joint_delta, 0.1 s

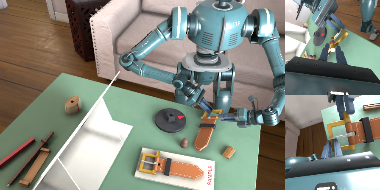R joints 35 53 -65 126 -128 35 1, 386 -45 29, 35 75 -56, 90 -43 0, 12. L joints 51 19 -48 69 -74 87 -142, 469 -2 63, -38 -79 -48, -23 58 -78, 24. Torso joints 432. Base. Camera 1333 -334 979, -74 -4 -67, -5 100 0

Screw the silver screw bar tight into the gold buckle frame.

R499501501501498498500488 L507509480503518485764500 B500500500
